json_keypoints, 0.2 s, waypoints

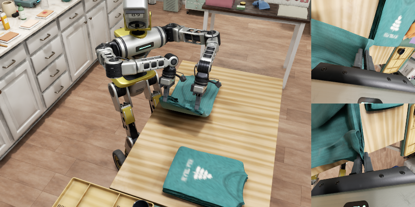R 432 -67 1019, 22 -29 -93, 57 -74 36, 7. L 571 33 1020, 22 -29 -93, 57 -74 36, 7. Base. Camera 1478 -765 2048, -65 40 -64, 53 85 -1
{"right": {"points": [405.3, -32.9, 1131.4, 423.9, -57.3, 1014.5, 439.3, -77.5, 1024.4]}, "left": {"points": [544.4, 67.5, 1132.0, 578.7, 23.0, 1025.1, 563.7, 42.6, 1015.4]}, "base": [0.0, 0.0, 0.000]}

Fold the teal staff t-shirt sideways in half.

{"right": {"points": [401.1, -26.9, 1166.7, 424.8, -58.2, 1052.5, 439.1, -76.9, 1063.6]}, "left": {"points": [540.3, 73.7, 1166.4, 578.3, 23.4, 1063.5, 564.2, 41.7, 1052.5]}}
